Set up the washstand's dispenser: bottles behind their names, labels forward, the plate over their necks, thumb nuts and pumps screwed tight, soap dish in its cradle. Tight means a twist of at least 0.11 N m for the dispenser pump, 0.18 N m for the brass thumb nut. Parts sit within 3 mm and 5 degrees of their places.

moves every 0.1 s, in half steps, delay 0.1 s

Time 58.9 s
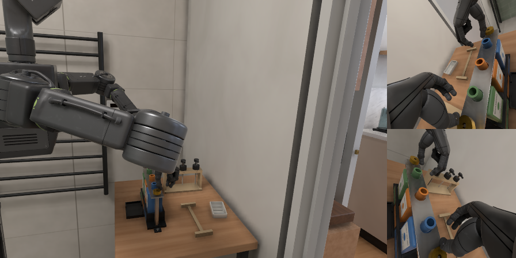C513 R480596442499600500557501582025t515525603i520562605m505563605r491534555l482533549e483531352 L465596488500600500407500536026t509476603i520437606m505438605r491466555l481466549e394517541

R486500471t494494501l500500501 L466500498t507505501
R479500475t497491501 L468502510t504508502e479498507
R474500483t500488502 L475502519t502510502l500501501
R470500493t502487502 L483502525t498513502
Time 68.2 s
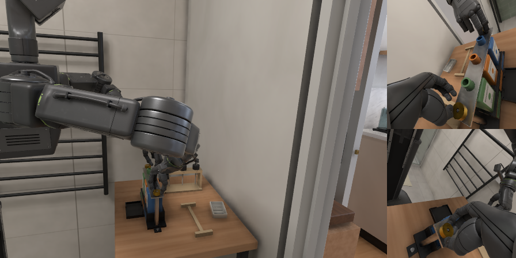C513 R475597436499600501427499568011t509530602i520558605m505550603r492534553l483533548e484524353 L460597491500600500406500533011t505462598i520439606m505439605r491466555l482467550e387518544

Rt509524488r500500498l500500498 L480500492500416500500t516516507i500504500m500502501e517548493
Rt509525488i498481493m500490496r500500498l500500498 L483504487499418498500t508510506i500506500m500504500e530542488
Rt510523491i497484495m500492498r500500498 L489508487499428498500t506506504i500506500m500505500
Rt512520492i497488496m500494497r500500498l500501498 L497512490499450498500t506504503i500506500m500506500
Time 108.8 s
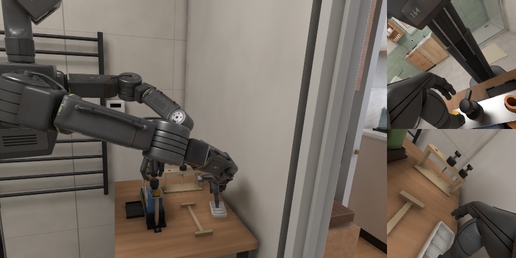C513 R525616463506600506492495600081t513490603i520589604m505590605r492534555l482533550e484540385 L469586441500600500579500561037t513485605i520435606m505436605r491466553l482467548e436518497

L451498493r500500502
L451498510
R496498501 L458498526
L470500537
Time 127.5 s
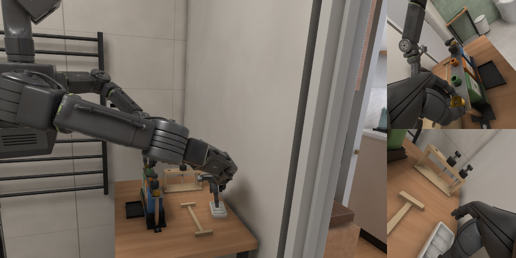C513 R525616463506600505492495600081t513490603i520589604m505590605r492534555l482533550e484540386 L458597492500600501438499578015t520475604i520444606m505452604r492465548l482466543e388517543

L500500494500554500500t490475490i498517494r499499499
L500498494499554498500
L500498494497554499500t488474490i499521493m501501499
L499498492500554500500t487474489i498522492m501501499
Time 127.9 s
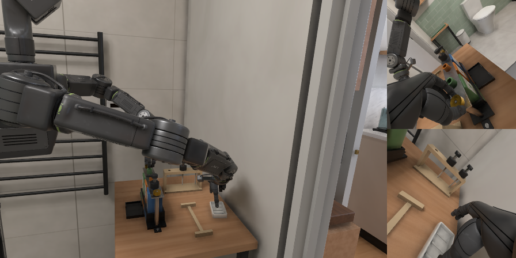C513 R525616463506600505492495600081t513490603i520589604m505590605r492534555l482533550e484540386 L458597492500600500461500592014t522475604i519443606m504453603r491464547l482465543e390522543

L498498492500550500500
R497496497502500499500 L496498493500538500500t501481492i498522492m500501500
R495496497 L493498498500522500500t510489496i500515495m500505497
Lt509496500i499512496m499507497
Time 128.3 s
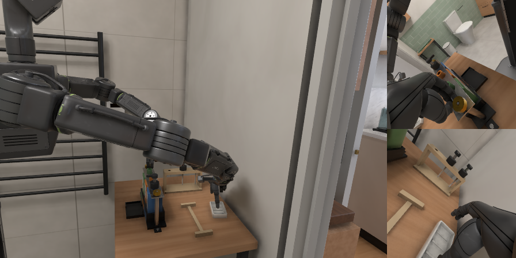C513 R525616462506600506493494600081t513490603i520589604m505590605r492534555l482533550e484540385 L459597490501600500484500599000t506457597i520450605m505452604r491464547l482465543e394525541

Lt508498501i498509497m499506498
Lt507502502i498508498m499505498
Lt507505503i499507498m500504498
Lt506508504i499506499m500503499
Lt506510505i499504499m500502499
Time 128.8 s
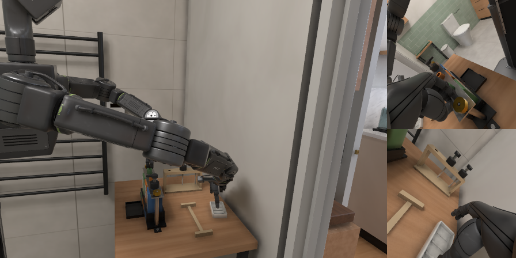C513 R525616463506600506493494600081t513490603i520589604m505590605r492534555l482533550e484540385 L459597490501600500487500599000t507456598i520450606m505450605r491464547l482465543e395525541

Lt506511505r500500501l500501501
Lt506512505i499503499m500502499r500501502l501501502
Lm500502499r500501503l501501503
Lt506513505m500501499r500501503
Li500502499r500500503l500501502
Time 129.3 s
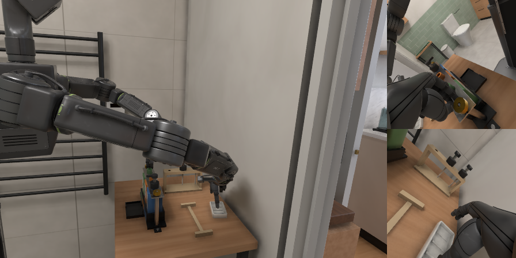C513 R525616463506600506493494600081t513490603i520589604m505590605r492534555l482533550e484540385 L459597489501600500487500599000t506457599i520450606m505449605r491465550l482466545e395525541

Ll500501502
Lm500501500r500500502
Lt506514506
Ll501500501
Lr500500501
hold
L490502509
Ll500500501
hold
Lr500500501
hold
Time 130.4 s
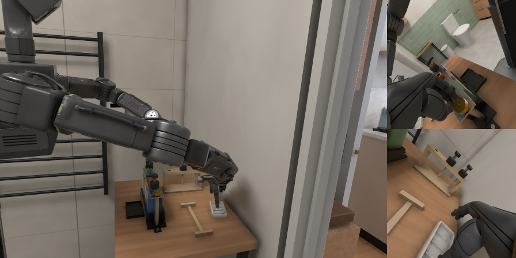C513 R525616463506600506493494600081t513490603i520589604m505590605r492534555l482533550e484540385 L459596489501600500487500599000t506457599i520450606m505449606r491466554l482467549e395525541

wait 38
L490484509
L493466511501494502500t505517506i500499500m500498500
L507452517501474502500t504523505i500492500m500492500r500501501e486466509
L525448519500448500500t505523503i500488500m500487500l500500501
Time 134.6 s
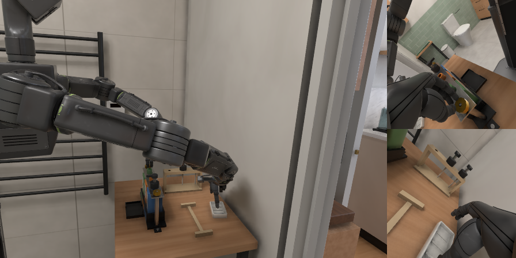C513 R525616463506600506492494600081t513490603i520589604m505590605r492534555l482533550e484540385 L459594491500600500486500599007t508467603i520448606m505448606r491466554l482467549e394525541

L542454520502424499500i500488500
L553462521500410500500t502508500
L557472521500402500500e503444497
L561478525499398498500e512438492
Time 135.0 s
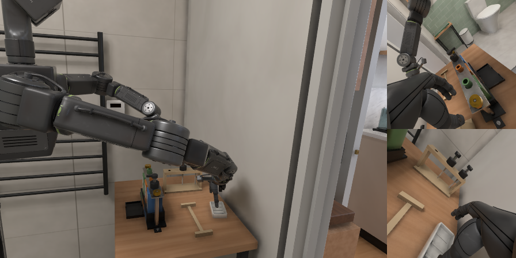C513 R525616463506600506492494600081t513490603i520589604m505590605r492534555l482533550e485541385 L465587494499600501449499586037t512485604i520435606m505436606r491467555l482467550e391518542

L559482525499398498500e523444486
L559486525499398498500e522474489
L560488523499398498500e529494486
L562490524501396496500
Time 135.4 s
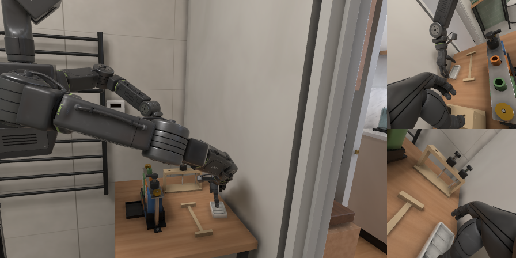C513 R525616463506600506492494600081t513490603i520589604m505590605r492534555l482533550e484540385 L474585498498600500412498548038t512486604i520435606m505436606r491467555l482467550e394510541

L565492525501394496500
L565496525503394495500
L564502528503394495500
L561508526503398495500e572526458
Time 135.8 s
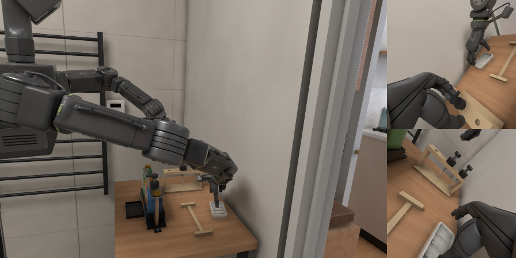C513 R525616463506600506492494600081t513490603i520589604m505590605r492534555l482533550e484541385 L484585502498600499400498495038t512486604i520435606m505436606r491467555l482467550e399512538

L552516523503410495500
L541522516503430497500
L524518509502454499500
L512512505
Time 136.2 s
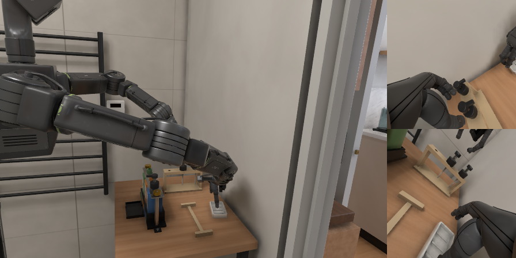C513 R525616463506600506492494600081t513490603i520589604m505590605r492534555l482533550e485541385 L492587506500600500413500451038t512486604i520435606m505436606r491467555l482467550e409516533

hold
hold
hold
hold
hold
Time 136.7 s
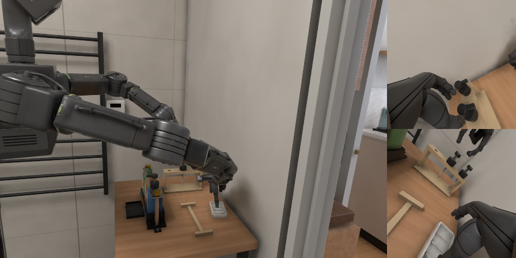C513 R525616463506600506492494600081t513490603i520589604m505590605r492534555l482533550e485541385 L493588506500600500416500445038t512486604i520435606m505436606r491467555l482467550e412518531

hold
L496498501
hold
hold
L498498501
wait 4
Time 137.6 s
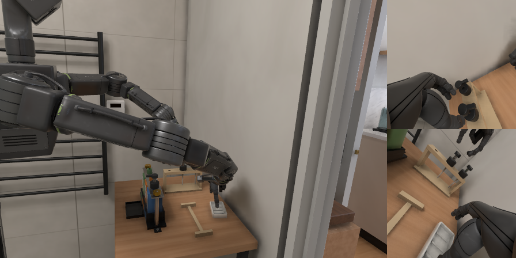C513 R525616463506600506492494600081t513490603i520589604m505590605r492534555l482533550e485541385 L493588507500600500416500445038t512486604i520435606m505436606r491467555l482467550e412518531

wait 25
L497512499t500497500i500503500m500503500
L496526499t500494500i500506500m500506500
L495536497500498500500i500506500
L495538497t500495500i500507500m500506500
L497528499t500496500i500507500m500506500
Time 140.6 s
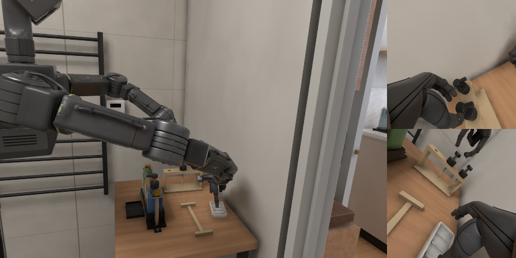C513 R525616463506600506492494600081t513490603i520589604m505590605r492534555l482533550e485541385 L493591507500600500417500445028t512481604i520440606m505441606r491467555l482467550e412519531

L497516499t500496500i500507500m500506500
Lt500496500i500507500m500506500
Lt500496500i500507500m500506500
Lt500499500i500503499m500502499
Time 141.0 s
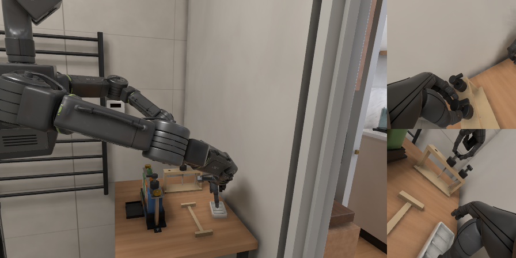C513 R525616463506600506492494600081t513490603i520589604m505590605r492534555l482533550e485541385 L493595506500600500417500444017t513477605i520448606m505448606r491467555l482467550e412522530

Lt501491498i499505498m500503498r500500499l500500499
Lt502483494i498508496m500506496r500500498l500500498
Lt502477492i497511496m499509496r500500497l501500498
Lt502479492l501499498
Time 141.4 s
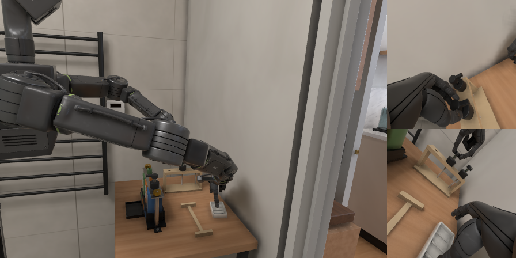C513 R525616463506600506492494600081t513490603i520589604m505590605r492534555l482533550e485541385 L492595506500600500417500444015t512477605i521450606m505449605r491467555l482467549e412522530

Lt503479493i498512496m500509496r500500498l501499498
L498496501t502486496i499510497m500506498r500500498
L498490501r500500498l500500498
L497470499r500500498e502480499
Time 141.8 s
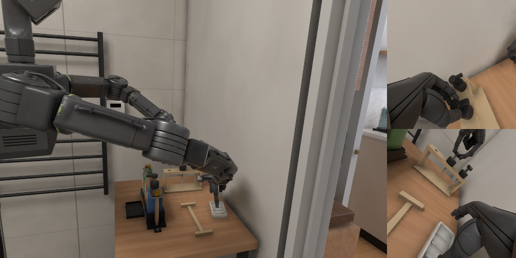C513 R525616463506600506492494600081t513490603i520589604m505590605r492534555l482533550e485541385 L492595506500600500417500444014t512476604i521449606m505450605r492466552l482466547e412522530

L497446499r500500498l500500498
L497412499
L497388497500502500500r500499498l500499498
L492382490500508500500e483436507
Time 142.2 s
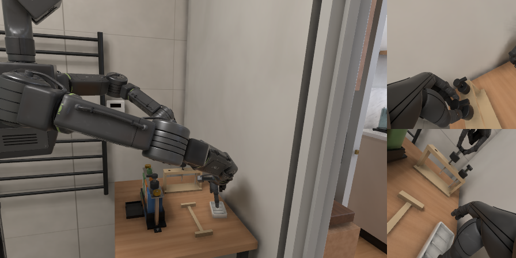C513 R525616463506600506492494600081t513490603i520589604m505590605r492534555l482533550e484540385 L492589506500600500417500444014t512476604i521450606m504450605r492467549l482466545e412518531

L484388478500520500500t502484495m500507497
L468402452500546500500t503482494i497511496m500508496r500499499
L453416427500572500500t503480493i497512495
L440432406500592500500t503479493i497513495m500509496r500499499
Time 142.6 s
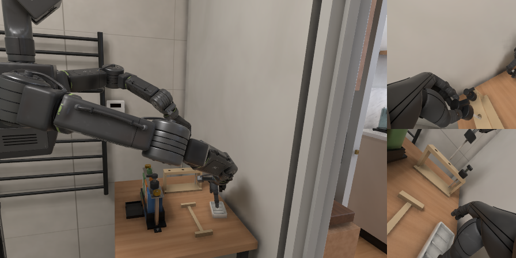C513 R525616463506600506492494600081t513490603i520589604m505590605r492534555l482533550e484540385 L491571504500600500412500452014t512476604i521450606m504450605r492465548l482465543e408508533

L433446396500604500500r500499499e458476520
L429460391500608500500e465480516
L428468389500610500500
L428478389498610501500
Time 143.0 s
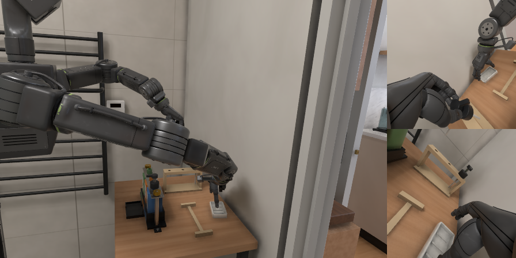C513 R525616463506600506492494600081t513490603i520589604m505590605r492534555l482533550e484541385 L482562489500600501400500501013t512476604i520450606m505450605r492464547l482465543e401504536

L428484389498610501500
L432494394498606501500
L439506404498596501500
L454520429498572501500
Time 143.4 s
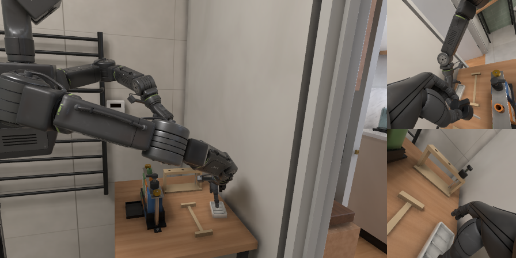C513 R525616463506600506492494600081t513490603i520589604m505590605r492534555l482533550e484541385 L471559472500600501417499555013t512476604i520450606m505450605r492464547l482465543e399503537

L470532453498546501500
L484528476
Lt502485495i499509497m500505498
hold
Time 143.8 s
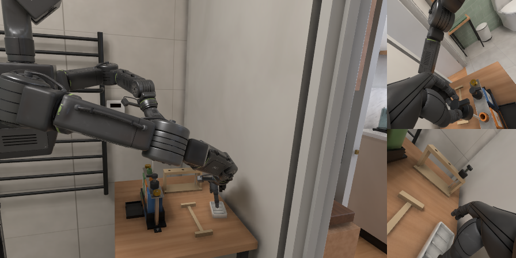C513 R525616463506600506492494600081t513490603i520589604m505590605r492534555l482533550e484541385 L466563464500600501438499578013t512476604i520450606m505450605r492464547l482465543e402507536

hold
Li498510497
hold
hold
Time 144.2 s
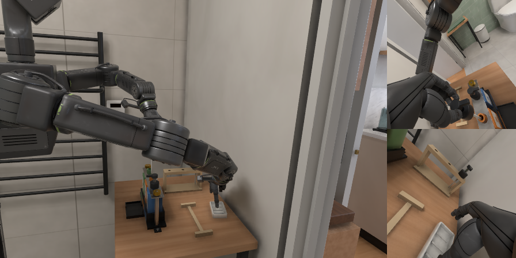C513 R525616463506600506492494600081t513490603i520589604m505590605r492534555l482533550e484541385 L465564463500600501439500579014t512476604i521450606m505450605r492464547l482465543e402508536

hold
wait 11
Li497511496
hold
hold
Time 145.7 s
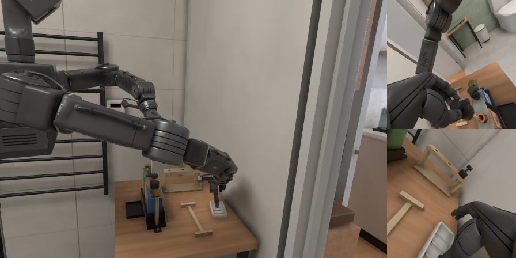C513 R525616463506600506492494600081t513490603i520589604m505590605r492534555l482533550e484541385 L465564463500600501439500579014t512476604i521450606m505450605r492464547l482465543e402508536

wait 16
L496498499495500497500
L494498502489500493500e486512509
L494500502
L496504501492500496500
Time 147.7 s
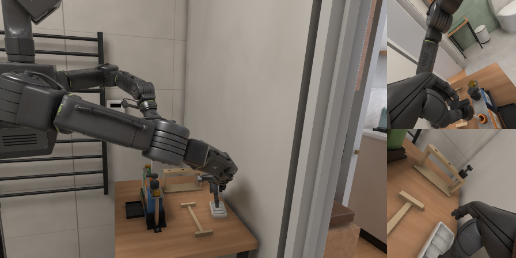C513 R525616463506600506492494600081t513490603i520589604m505590605r492534555l482533550e484541385 L465564463501600499439502579014t512476604i520450606m505450605r492464547l482465543e402509537

L496516501
L497532499
L497556499
L497576499e511534496
